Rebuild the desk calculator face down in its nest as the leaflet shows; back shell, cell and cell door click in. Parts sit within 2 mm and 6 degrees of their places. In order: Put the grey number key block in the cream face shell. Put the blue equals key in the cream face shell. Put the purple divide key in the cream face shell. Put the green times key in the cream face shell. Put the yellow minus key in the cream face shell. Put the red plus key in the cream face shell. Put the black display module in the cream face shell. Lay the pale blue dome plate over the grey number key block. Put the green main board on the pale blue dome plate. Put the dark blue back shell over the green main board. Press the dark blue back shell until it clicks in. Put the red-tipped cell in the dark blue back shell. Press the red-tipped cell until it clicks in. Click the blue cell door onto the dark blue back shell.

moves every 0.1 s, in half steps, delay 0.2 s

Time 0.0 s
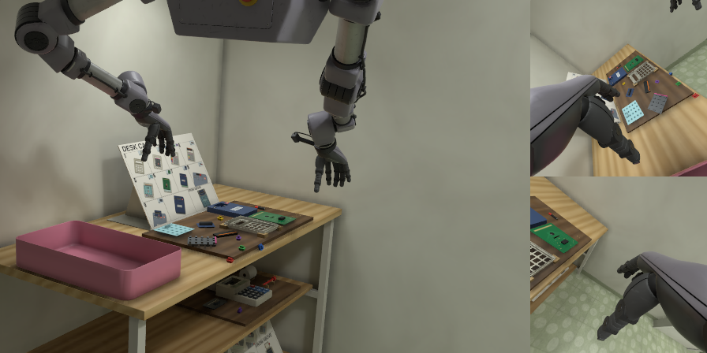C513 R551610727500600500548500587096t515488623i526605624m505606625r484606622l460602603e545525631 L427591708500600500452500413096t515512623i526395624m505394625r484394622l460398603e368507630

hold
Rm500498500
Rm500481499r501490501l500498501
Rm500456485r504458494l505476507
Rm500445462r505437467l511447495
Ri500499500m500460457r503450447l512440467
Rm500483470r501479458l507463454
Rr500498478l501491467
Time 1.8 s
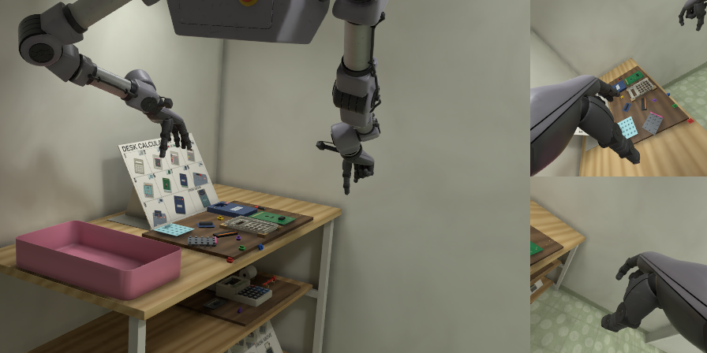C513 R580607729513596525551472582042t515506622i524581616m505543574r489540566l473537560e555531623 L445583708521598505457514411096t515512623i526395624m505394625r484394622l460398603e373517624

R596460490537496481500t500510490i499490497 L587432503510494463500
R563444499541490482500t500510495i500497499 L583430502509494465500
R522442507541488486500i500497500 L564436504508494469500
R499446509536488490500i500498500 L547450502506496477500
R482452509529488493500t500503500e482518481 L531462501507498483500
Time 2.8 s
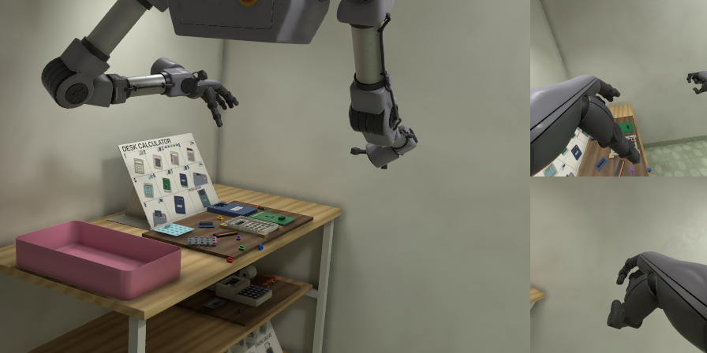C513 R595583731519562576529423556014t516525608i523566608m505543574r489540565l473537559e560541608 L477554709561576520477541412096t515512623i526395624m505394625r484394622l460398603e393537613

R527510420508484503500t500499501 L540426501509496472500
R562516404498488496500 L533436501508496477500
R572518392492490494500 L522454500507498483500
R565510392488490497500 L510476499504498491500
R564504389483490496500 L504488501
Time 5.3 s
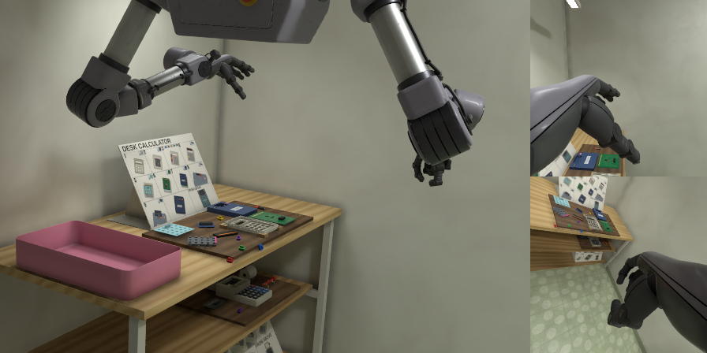C513 R601583627500600500481500598017t516524609i523568609m505543574r489540566l473537560e577538529 L487536710576559528491552415096t515512623i526395624m505394625r484394622l460398603e406545610

R499500502 B500500501
B500499504
B500499508
B500498514
R500500500 B500497519
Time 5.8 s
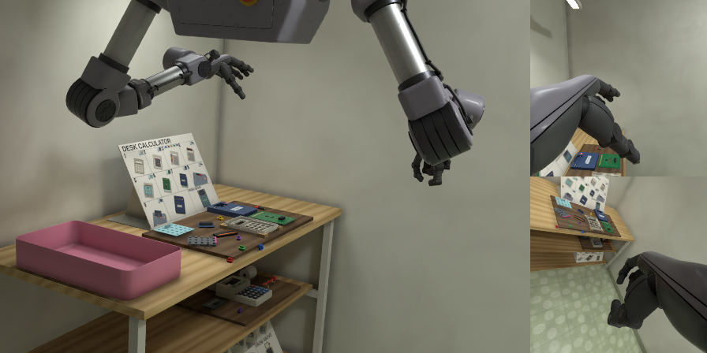C513 R601582628500600500480500598017t516524609i523568609m505543574r489540566l473537560e578538530 L486536710576559529492552415096t515512623i526395624m505394625r484394622l460398603e406545609

B500496524
B500495529
B500495534
B501494538
B501494543
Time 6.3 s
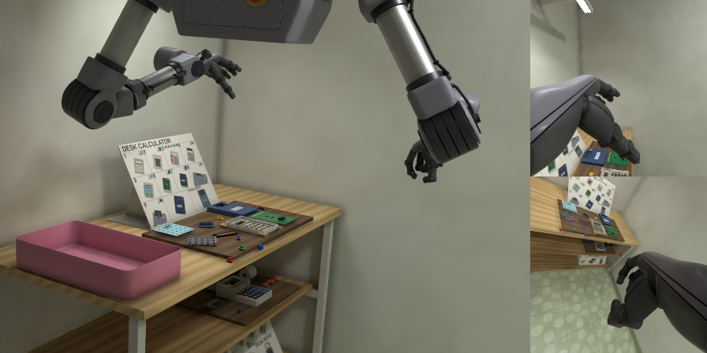C513 R598582637500600500471500596017t516524609i523568609m505543574r489540566l473537560e584538538 L476536708573559536500552414096t515512623i526395624m505394625r484394622l460398603e406545600

B501493547
B500492550
B500491554
B501491558
B501490564
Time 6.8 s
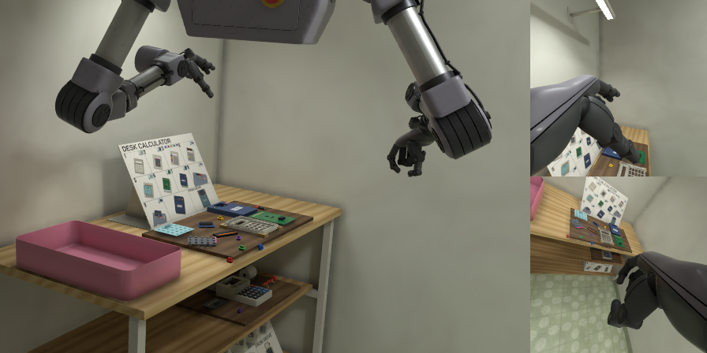C513 R591583654500600499455501589017t516524609i523568609m505543574r489540566l473537560e595538554 L458536702565559548515552416096t515512623i526395624m505394625r484394622l460398603e407544584

B501490567
B501489571
B501489572
B501488576
B501488577
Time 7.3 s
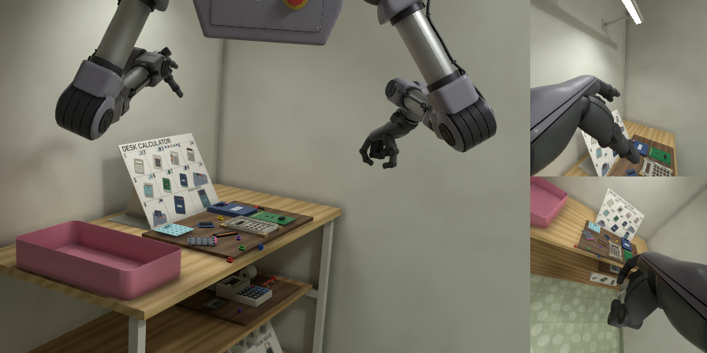C513 R575582676500600500434501575017t516524609i523568609m505543574r489540566l473537560e604538579 L435536689552559562535552422096t515512623i526395624m505394625r484394622l460398603e415544562

B501488580
B501488582
B501487583
B502487585
B502487587
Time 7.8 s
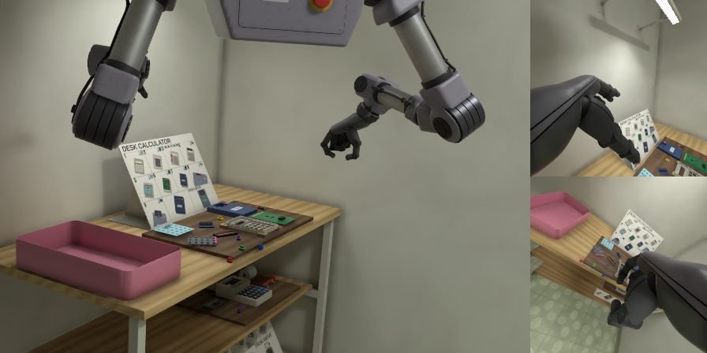C513 R551583695500600500415501552017t516524609i523568609m505543574r489540566l473537560e606538611 L413536666531559575557552436096t515512623i526395624m505394625r484394622l460398603e431544539

B501487588
B501486588
B501486590
B502486589
B502486590
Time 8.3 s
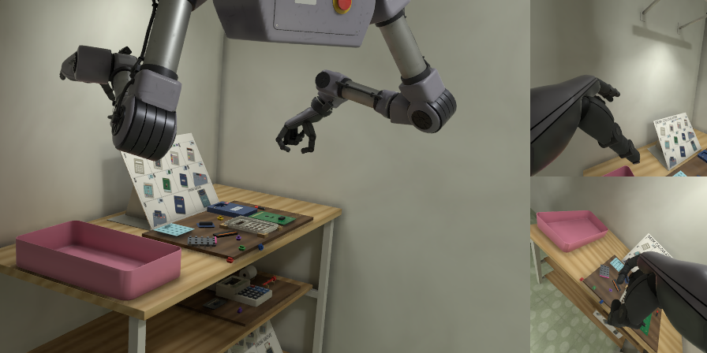C513 R519583707501600500403501523017t516524609i523568609m505543574r489540566l473537560e599538645 L397536636506559581574552457096t515512623i526395624m505394625r484394622l460398603e455544521

B501486590
B501487589
B501487588
B502486587
B501486585
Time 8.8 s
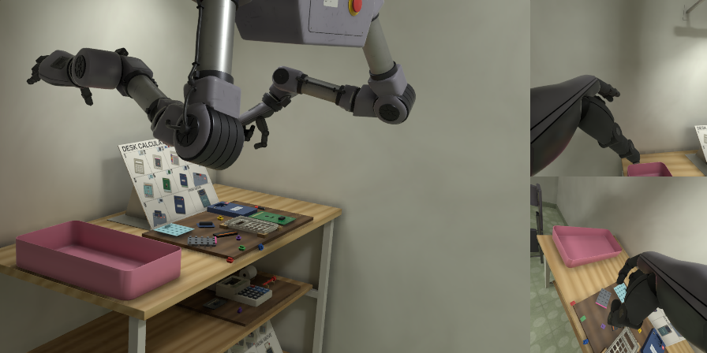C513 R485583708501600500401501490017t516524609i523568609m505543574r489540566l473537560e580538675 L392536601479559578584552483096t515512623i526395624m505394625r484394622l460398603e484544511

B501487584
B501488582
B502488579
B501488576
B501488575
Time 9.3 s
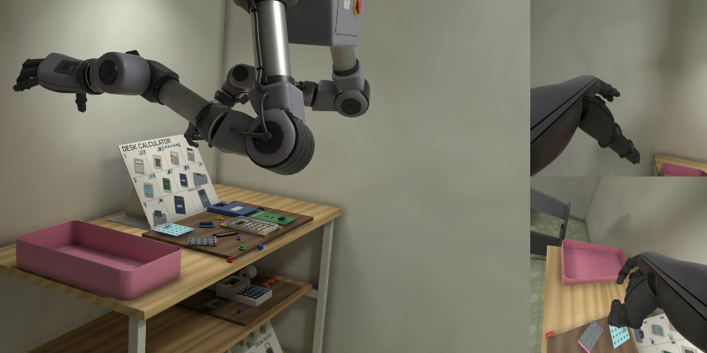C513 R452583698501600500409501458017t516524609i523568609m505543574r489540566l473537560e555538696 L399536567455559567585552512096t515512623i526395624m505394625r484394622l460398603e512544511

B501489571
B501490568
B501491563
B501491561
B501491555
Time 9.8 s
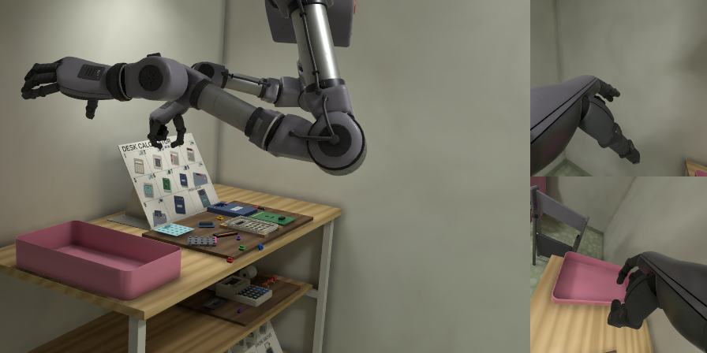C513 R432582684501600500421501438017t516524609i523568609m505543574r489540566l473537560e530538707 L410536545441559555580552531096t515512623i526395624m505394625r484394622l460398603e536544517

B500491553
B500492548
B500493544
B501494539
B501495535
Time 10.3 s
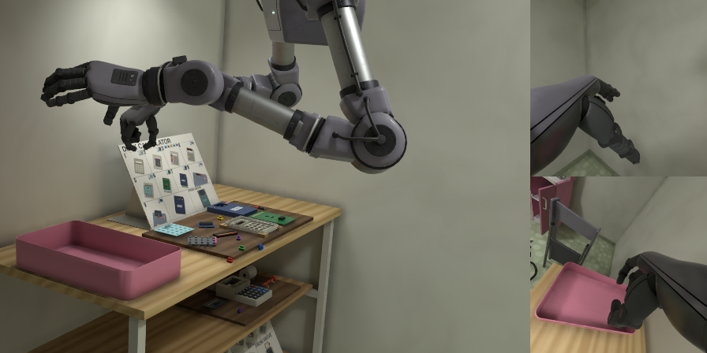C513 R418583671500600500434501425017t516524609i523568609m505543574r489540566l473537560e510538711 L422536530432559543573552545096t515512623i526395624m505394625r484394622l460398603e551544526

B500496531
B500496525
B500497521
B500498515
B500499510
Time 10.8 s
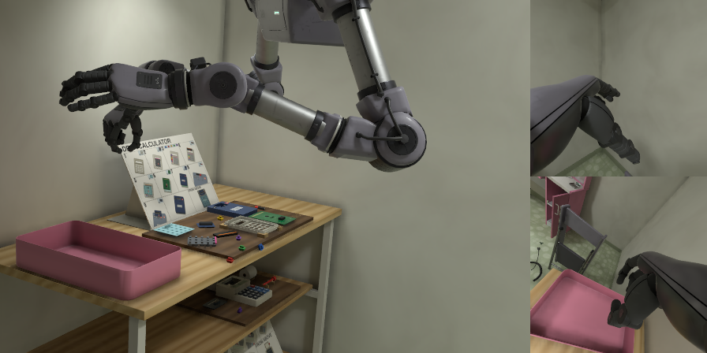C513 R411582661500600500443500418017t516524609i523568609m505543574r489540566l473537560e499538712 L431536521427559535567552553096t515512623i526395624m505394625r484394622l460398603e559545532

B500499506
hold
hold
hold
R500504500 L500504500
R500512500e500512500 L500512500e500512500
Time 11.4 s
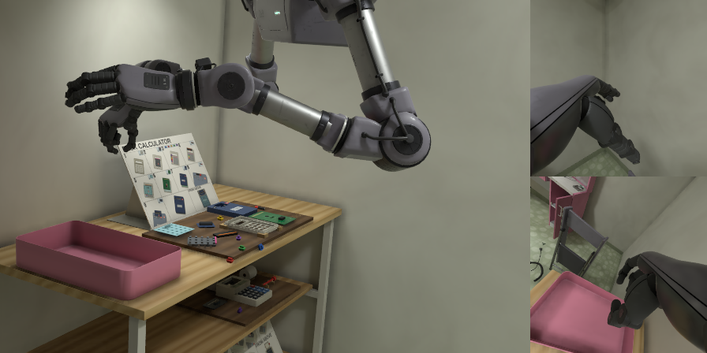C513 R410582660500600500444500417017t516524609i523568609m505543574r489540566l473537560e497538712 L432536520427559534567552554096t515512623i526395624m505394625r484394622l460398603e560545533

R500524500e498526500 L500524500e500526498
R500536500e498538502 L500536500e500538498
R500546500e502544498 L500546500e500544502
R500554500e502550491 L500554500e501544506
R500552500e503548493 L500552500e501544504
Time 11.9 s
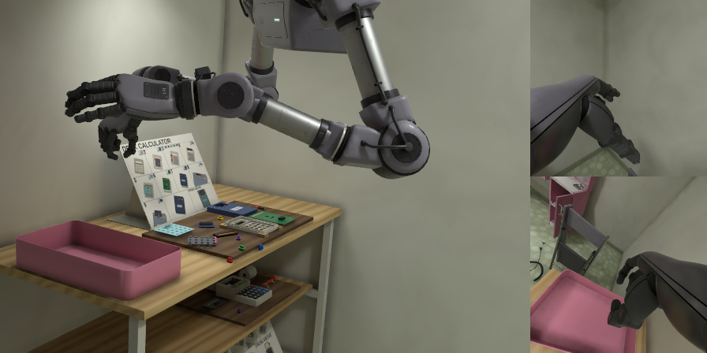C513 R410590660500600500444500417017t516524609i523568609m505543574r489540566l473537560e497545711 L432543520427559534567552554096t515512623i526395624m505394625r484394622l460398603e560552533

R500544500e500544500 L500544500e500544500
R500544500e500544500 L500544500e500544500
R500546500e500544500 L500544500e500544500
R500546500e500544500 L500544500e500544500
R500540500e498542502 L500540500e500542498
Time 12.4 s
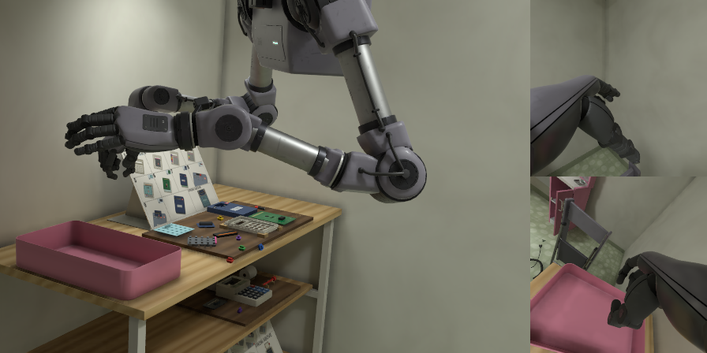C513 R410602660500600500444500417017t516524609i523568609m505543574r489540566l473537560e497558710 L432555520427559534567552554096t515512623i526395624m505394625r484394622l460398603e560563534

R500540500e498542502 L500540500e500544498
R500542500e500542500 L500542500e500544500
R500544500e500542500 L500544500e500544500
R500542500e500542500 L500542500e500542500
R500540500e500542500 L500542500e500542500
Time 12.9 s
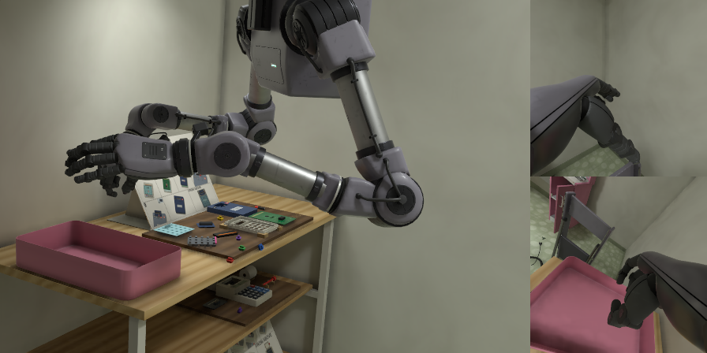C513 R410613660500600500444500417017t516524609i523568609m505543574r489540566l473537560e497569710 L432566520427559534567552554096t515512623i526395624m505394625r484394622l460398603e560575534

R500542500e500544500 L500544500e500544500
R500540500e498542502 L500540500e500544498
R500532500e496538509 L500530500e499542494
R500520500e498524509 L500518500e499530494
hold
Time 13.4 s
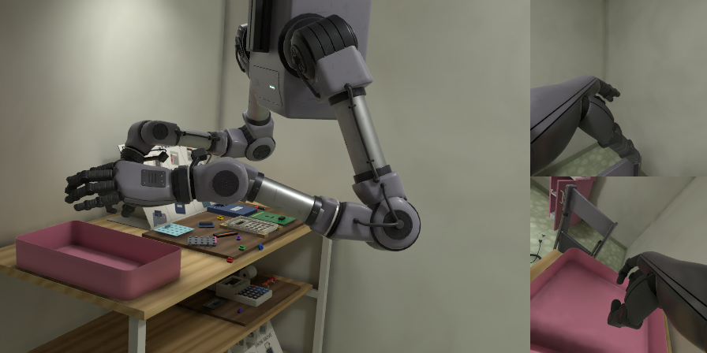C513 R410624660500600500444500417017t516524609i523568609m505543574r489540566l473537560e497580711 L432577520427559534567552554096t515512623i526395624m505394625r484394622l460398603e560586533

hold
hold
E493500
E478499
E455498
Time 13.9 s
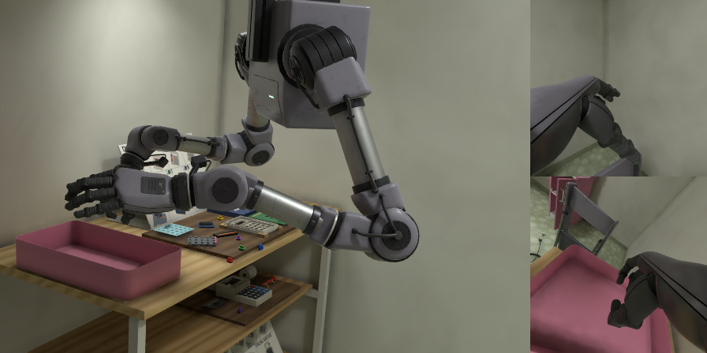C513 R410625660500600500444500417017t516524609i523568609m505543574r489540566l473537560e497581712 L432578520427559534567552554096t515512623i526395624m505394625r484394622l460398603e560587533

E429497
E404496
E380496
E360495
E342494
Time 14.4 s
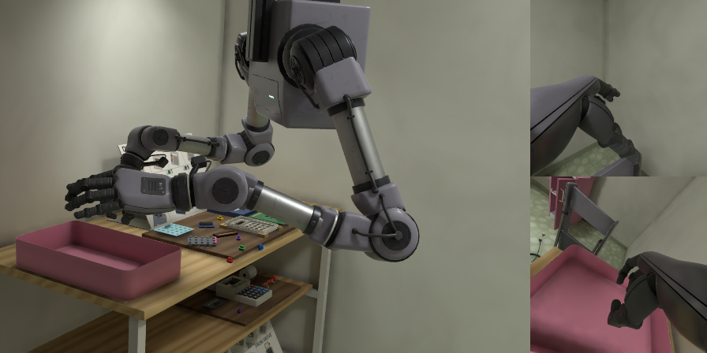C513 R410625660500600500444500417017t516524609i523568609m505543574r489540566l473537560e497581712 L432579520427559534567552554096t515512623i526395624m505394625r484394622l460398603e560587533

E329493
E320493
E317493
E318493
E324493
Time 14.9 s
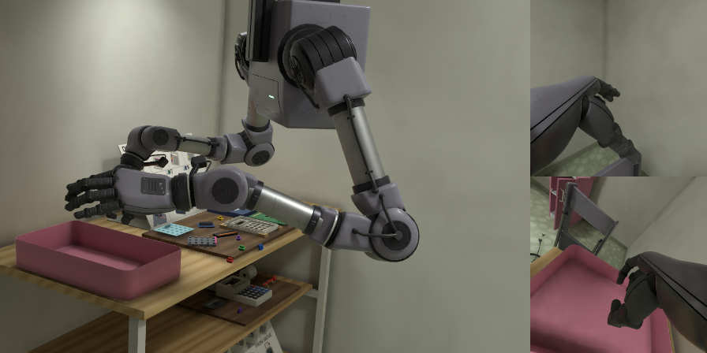C513 R410625660500600500444500417017t516524609i523568609m505543574r489540566l473537560e497581712 L432579520427559534567552554096t515512623i526395624m505394625r484394622l460398603e560587533

E334494
E348494
E364495
E385496
E409497
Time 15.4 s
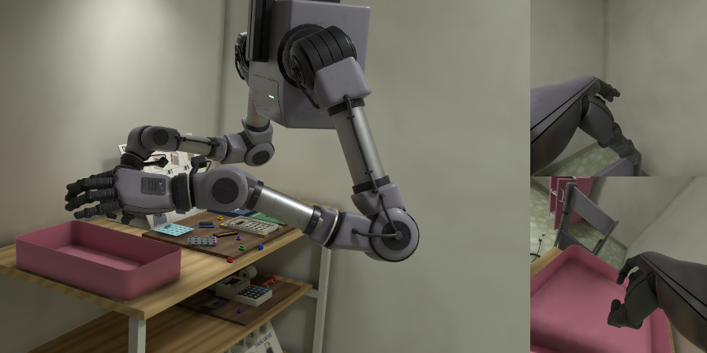C513 R410625660500600500444500417017t516524609i523568609m505543574r489540566l473537560e497581712 L432579520427559534567552554096t515512623i526395624m505394625r484394622l460398603e560587533

E437498
E464499
hold
hold
hold
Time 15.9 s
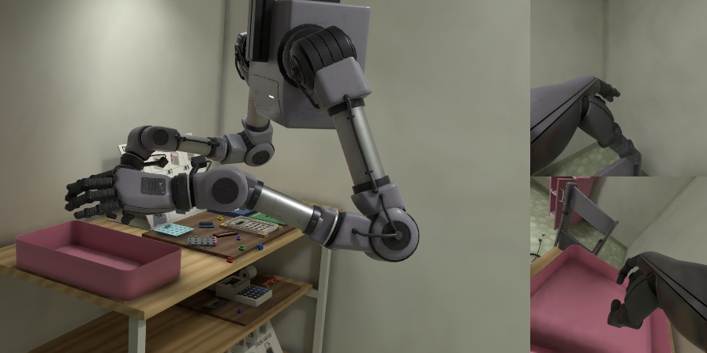C513 R410625660500600500444500417017t516524609i523568609m505543574r489540566l473537560e497581712 L432579520427559534567552554096t515512623i526395624m505394625r484394622l460398603e560587533

hold
hold
hold
R507502508500492500500
R515504519500484500500
R527506535500468500500
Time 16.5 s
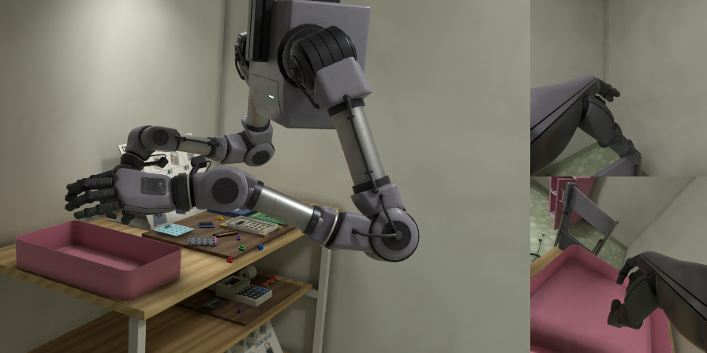C513 R411625660500600500446500416017t516524609i523568609m505543574r489540566l473537560e497580713 L432578520427559534567552554096t515512623i526395624m505394625r484394622l460398603e560587533

R540510551500454500500
R552514563500440500500
R561518572500432500500
R564518575498428499500
R563520577499428497500
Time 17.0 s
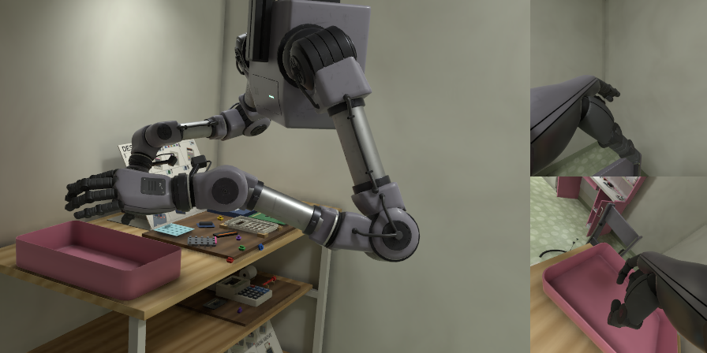C513 R422628673499600501486501401017t516524609i523568609m505543574r489540566l473537560e491556735 L432579520427559534567552554096t515512623i526395624m505394625r484394622l460398603e560587533

R564522575499428497500
R563526573499428497500
R564530573501428498500
R564534573501428498500
R564538575501428498500
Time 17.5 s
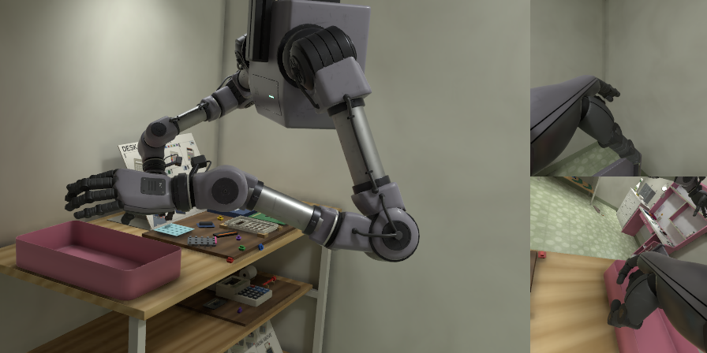C513 R438635693499600500549500413017t516524609i523568609m505543574r489540566l473537560e486544740 L432579520427559534567552554096t515512623i526395624m505394625r484394622l460398603e560587533

R565542576501426498500
R566544574501428498500
R564546573501430498500
R557542566503436499500
R552536558503442499500
